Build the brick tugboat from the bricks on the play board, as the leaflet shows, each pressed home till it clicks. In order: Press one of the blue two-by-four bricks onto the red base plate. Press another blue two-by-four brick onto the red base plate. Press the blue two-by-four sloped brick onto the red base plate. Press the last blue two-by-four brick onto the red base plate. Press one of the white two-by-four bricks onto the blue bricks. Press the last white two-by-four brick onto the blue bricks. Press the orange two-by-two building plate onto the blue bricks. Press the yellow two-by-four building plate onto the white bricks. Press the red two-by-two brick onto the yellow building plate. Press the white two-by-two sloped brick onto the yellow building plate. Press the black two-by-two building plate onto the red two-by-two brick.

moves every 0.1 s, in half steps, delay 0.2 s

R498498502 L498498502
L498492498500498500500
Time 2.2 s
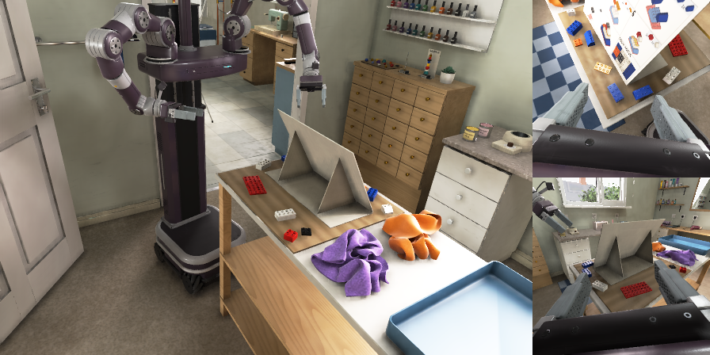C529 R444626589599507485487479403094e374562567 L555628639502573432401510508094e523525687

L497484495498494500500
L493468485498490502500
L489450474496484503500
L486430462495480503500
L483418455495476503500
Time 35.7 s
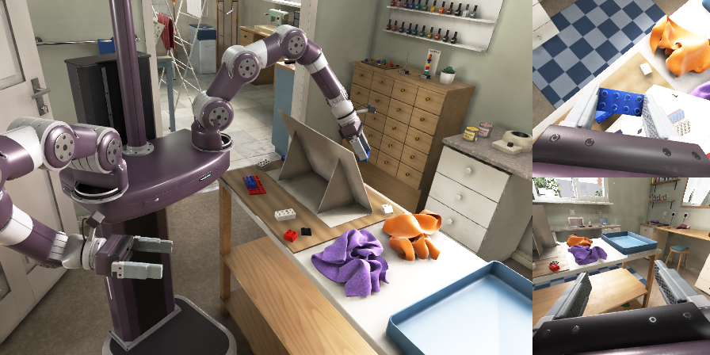C529 R454639405600507501503479402094e389574375 L596640558555581481467501406063e519549547

L438408517497486495500
L431414512497486496500
L424420509498486498500
L415432503500486502500
L407448496501486506500
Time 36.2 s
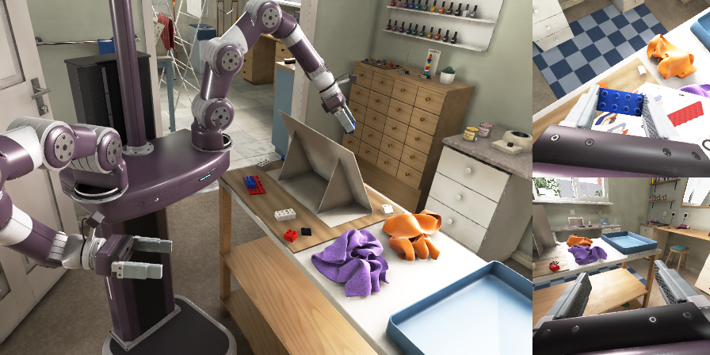C529 R454639405600507501503479402094e389574375 L579616561562577487479500402063e499531542

L400464489499488506500
L393478487500490508500
Re500500502 L389488486499490506500e423474452
L391498487499492504500
L394512491500492502500
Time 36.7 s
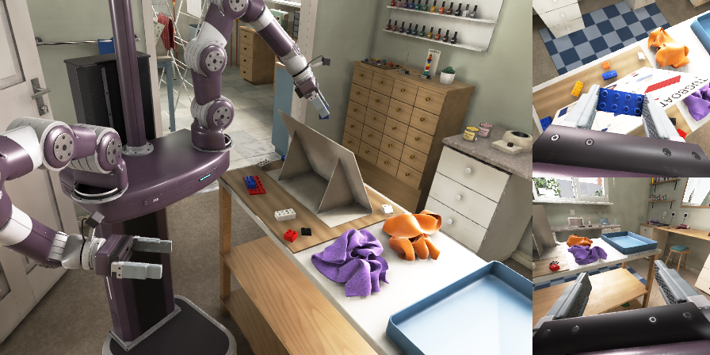C529 R454639405600507501503479402094e389574375 L553605559561579494490500401063e476521530

L399526494500492500500
L408544498498490502500
L417564504499488504500
L429582510499488506500
L442594514500486508500
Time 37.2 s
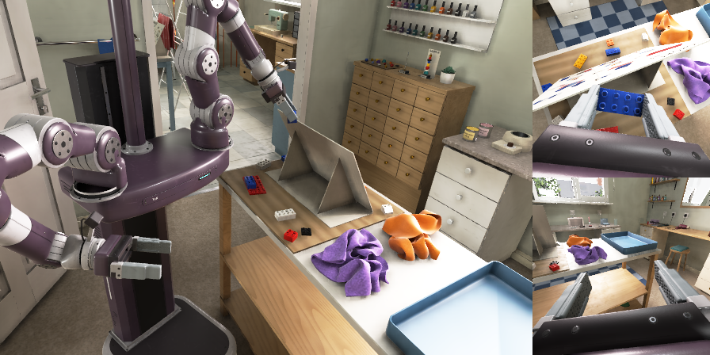C529 R454639405600507501503479402094e389574375 L527611557562579499498500400063e462519518

L450604516500486510500
L456606515500486510500
L460608514500484510500e531552582
Re500500500 L462608514500484510500e530560590
L466608515500484510500
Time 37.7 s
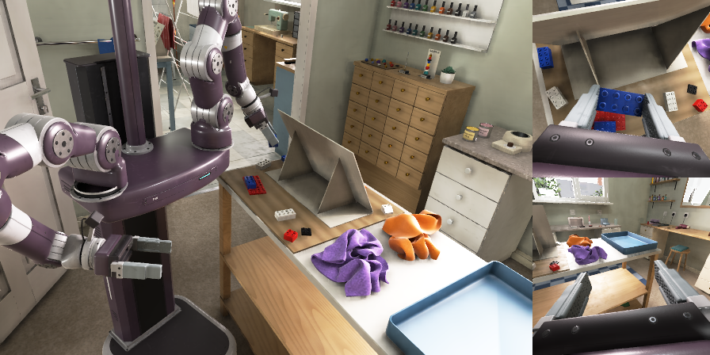C529 R454639405600507501503479402094e389574375 L514637561557582505510499401063e469525531

L468606515500484508500e525580593
L472596512502486508500
L476584511502488508500
L483562507501490506500
L490538502
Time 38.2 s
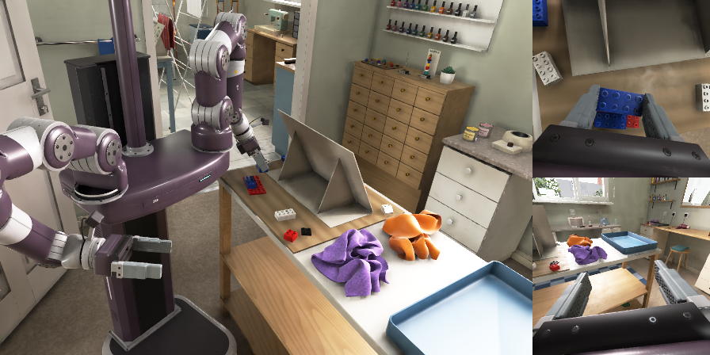C529 R454639405600507501503479402094e389573375 L506664565550586511523499403063e476543555

L496518501500496502500
hold
hold
hold
hold
L500500502
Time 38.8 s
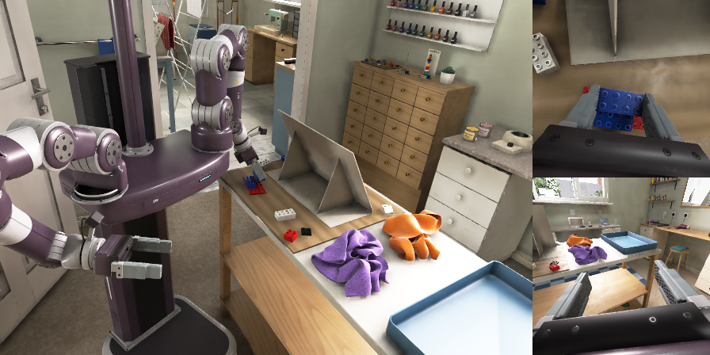C529 R454639405600507501503479402094e389574375 L504671565548587513527500404063e477552559

L502502502
hold
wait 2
L500504502
L499510504
L499520504498500500500
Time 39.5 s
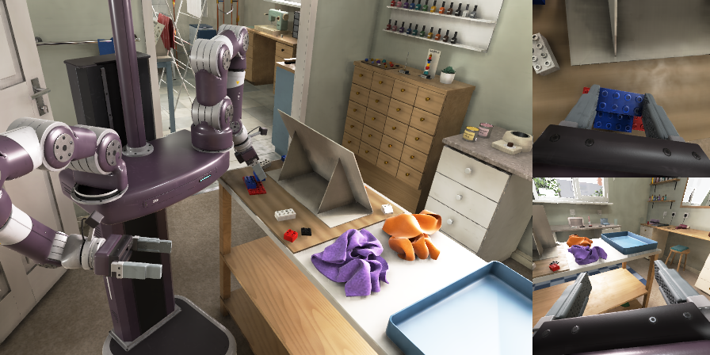C529 R454639405600507501503479402094e389574375 L505671565548587513527500404063e477552559

L500526502
L500526502
L500520500
L498512500
L496506501
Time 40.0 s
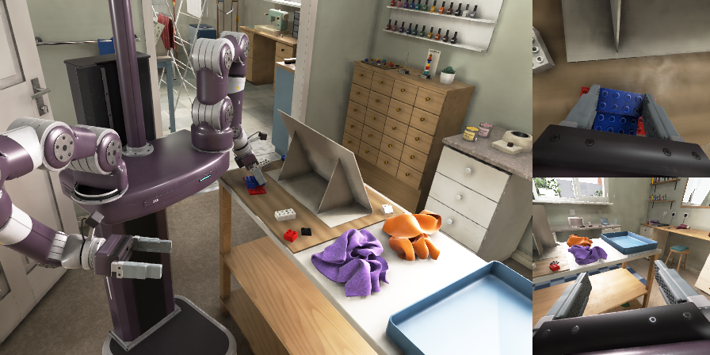C529 R454639405600507501503479402094e389574375 L504677566548587512527499404063e477558562

L496502501
L500502500
L500502498
L502502498
hold
L500504500
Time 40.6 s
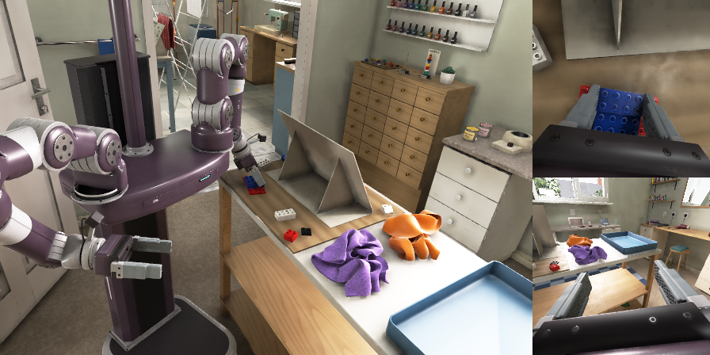C529 R454639405600507501503479402094e389574375 L504678566548587513527499404063e477560563

L500508500
L500512500
L500516500498500502500
L502520500499500504500
L502520500
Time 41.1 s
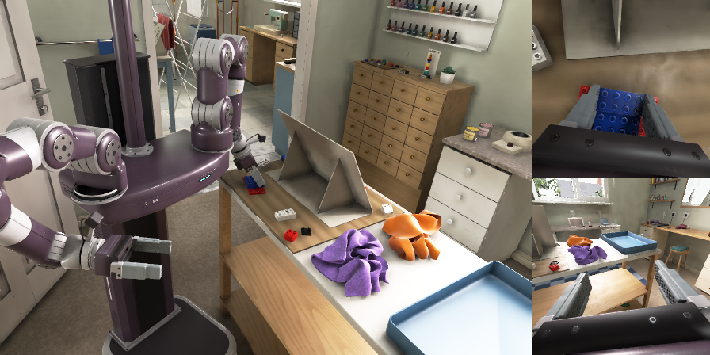C529 R454639405600507501503479402094e389574375 L504678566549586513527500404063e477560563

L500518500
hold
hold
L500510500498500502500
L500502500500500500500
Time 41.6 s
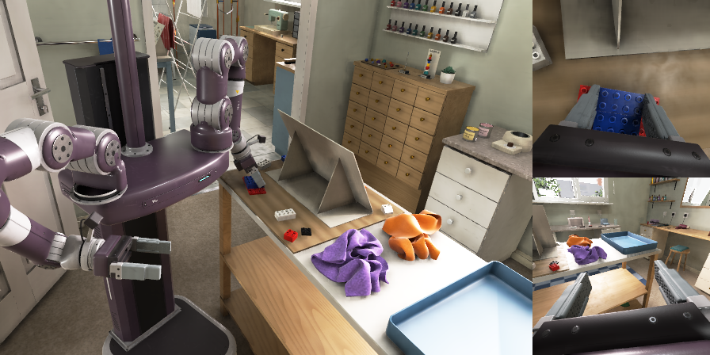C529 R454639405600507501503479402094e389574375 L504679566549586513527500404063e477561563

L500500500
L500500500500500500510
hold
hold
hold
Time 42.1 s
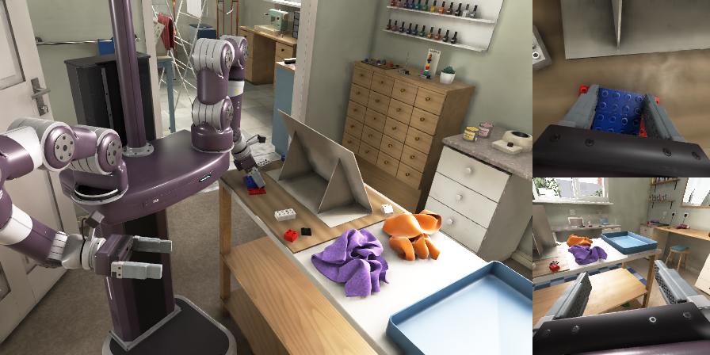C529 R454639405600507501503479402094e389574375 L504679566549586513527500404073e477561563

hold
L500492500
L498482500
L496464501
L495448503500500500507
L495428507
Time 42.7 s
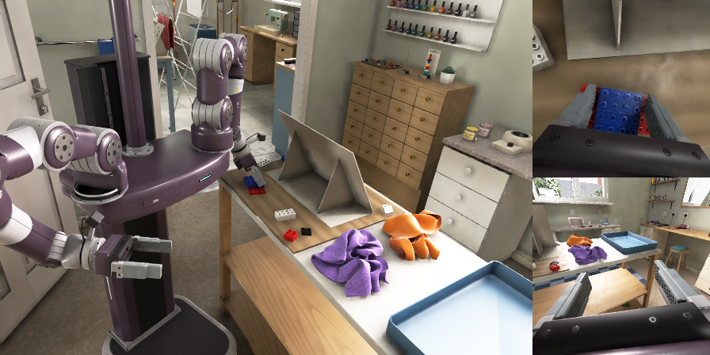C529 R454639405600507501503479402094e389574375 L503677566549586514527500404073e476559562

L498414511
L505402515500500498500
L510402520
L513400526501500496500
L516402527
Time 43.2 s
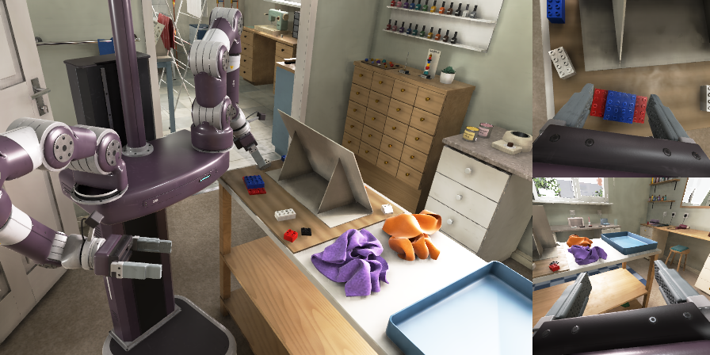C529 R454639405600507501503479402094e389574375 L503655568549586514527500404080e472540553

L516404531499500496500
L517406535
L518406541500498498500
L520410547500496500500
L519414555499494504500
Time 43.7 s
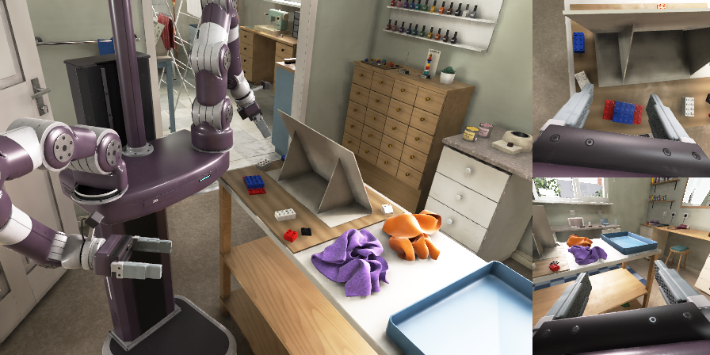C529 R454639405600507501503479402094e389574375 L506630576551585515528500404080e469521538

L518420560497494507500
L516430560497492507500
L515444554497492507500
L513462542497494505500
L508476529499496504500
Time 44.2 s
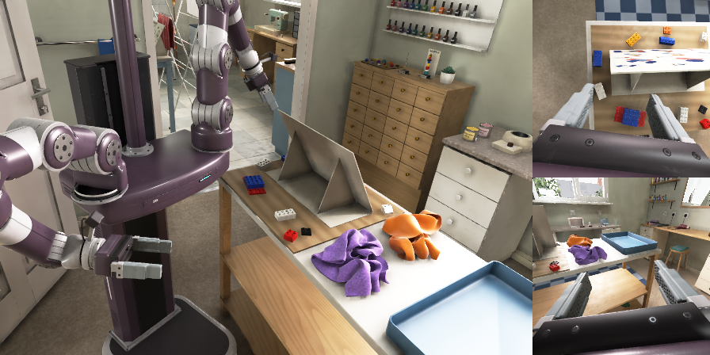C529 R454639405600507501503479402094e389574375 L510609589546587516533500406080e467518528

L505488515
hold
hold
hold
L500500500 B503500495
B510499481
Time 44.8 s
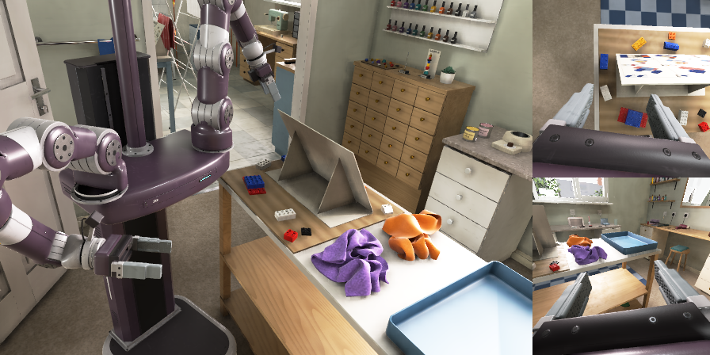C529 R454639405600507501503479402094e389574375 L512605595543589516535500407080e468518530

B519498463
B525497448
B529497442
B528497444
B522498456
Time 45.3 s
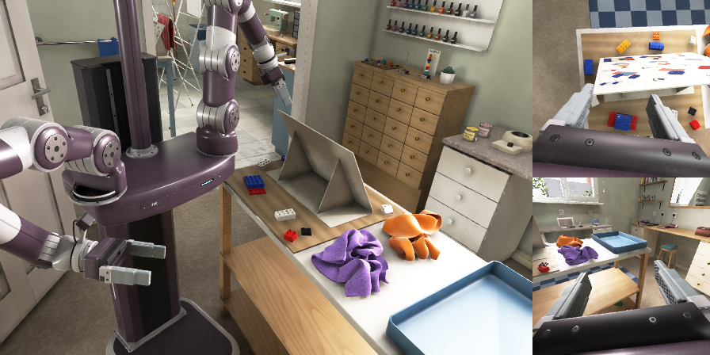C529 R450639398599507492493479403094e383574374 L525605581545589512526500404080e476518521

B513499474
B508502485
B513509480
B524517466
B532521457
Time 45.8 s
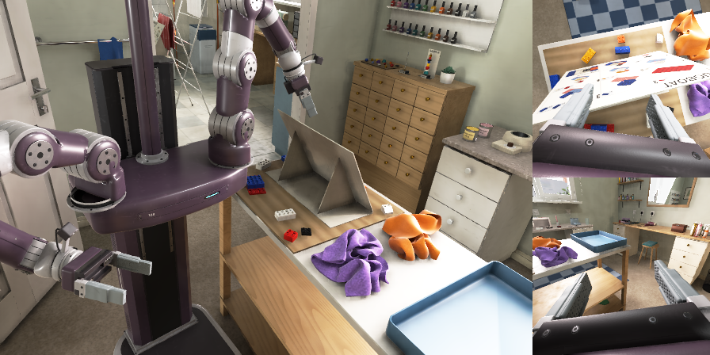C529 R444639388597507478480479404094e374574374 L543605559546589506513500401080e486518507

B529518460
B518511475
hold
hold
hold
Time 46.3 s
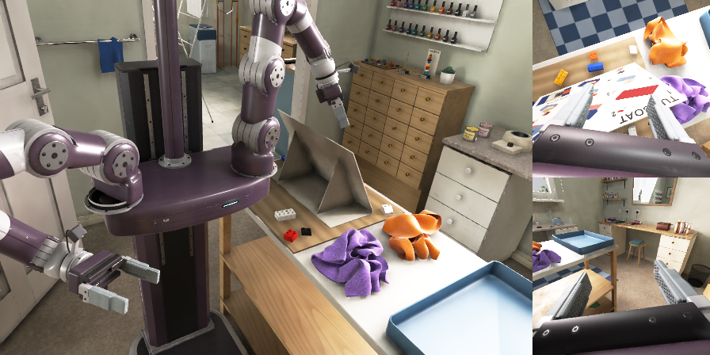C529 R449639382594508467469479407094e375574377 L568606539545589501501501400080e502518495

hold
hold
hold
hold
hold
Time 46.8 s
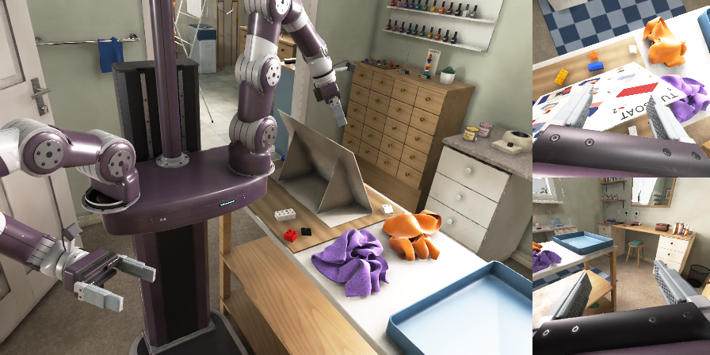C529 R446639383594507467469479407094e375574377 L566605540546589500501500400080e502518495

L501508506500498502500
L510520508501496504500
L518538517499492506500
L524554526500490508500
L529570533500488510500
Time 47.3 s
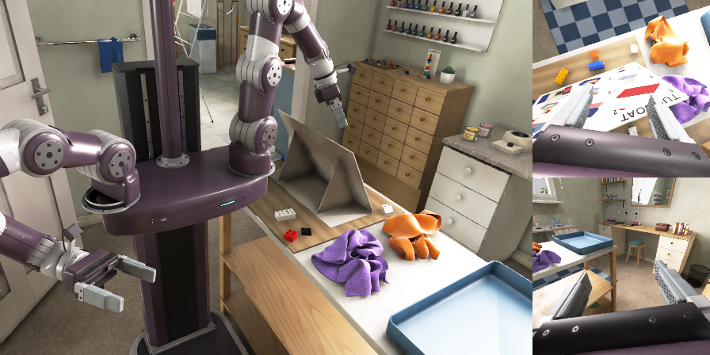C529 R446639382594507467469479407094e375574377 L566607541545589501502500400080e504518497

L534578536500486510500
L536582538498484511500
L536584536498484513500
L534584538500484512500
L534582538500484510500
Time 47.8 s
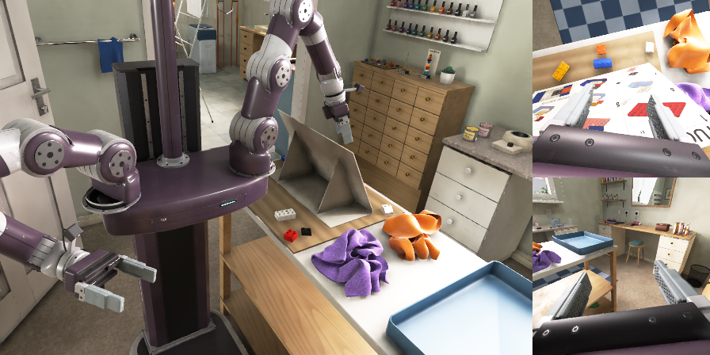C529 R446639383594507467469479407094e375574377 L574625549536593504514499401080e519524511

L536584536498484511500
L536584536498484511500
L534584536498486511500
L531584535500486508500
L526578527500488508500
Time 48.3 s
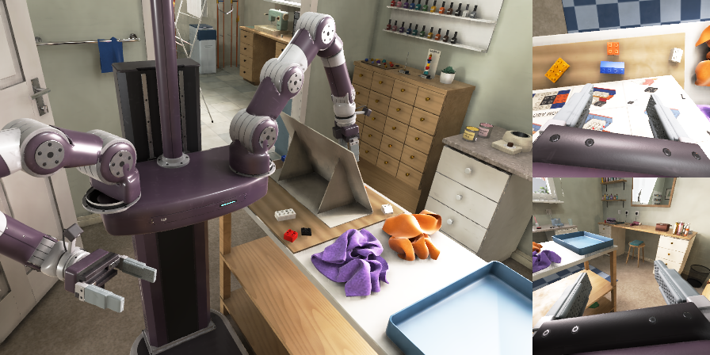C529 R446639383594507467469479407094e375574377 L583647559524597506527499404080e537539525

L520566520499490506500
L513546512
L507530507500496502500
L502514502
hold
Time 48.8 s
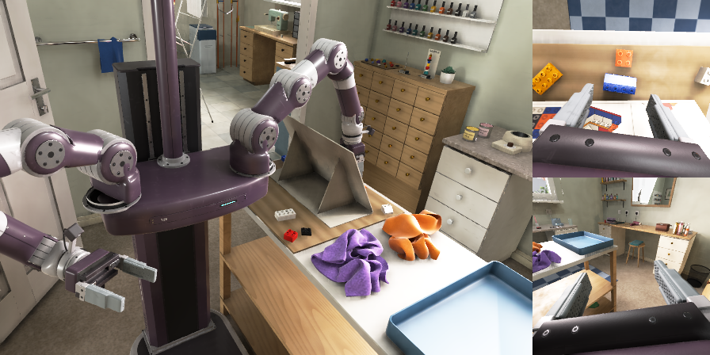C529 R446639383594507467469479407094e375574377 L590666566517598506536499407080e548556533

hold
hold
hold
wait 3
L500508500
L500522500500498500500
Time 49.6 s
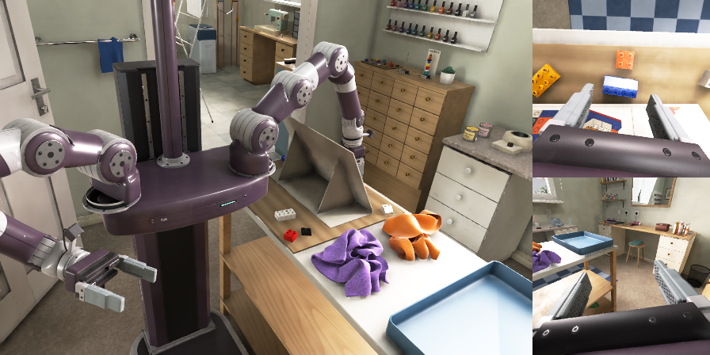C529 R446639383594507467469479407094e375574377 L590668566516599506537500407080e549557534

L502538500
L502548502
L502548502
L502538500502498498500
L502524500
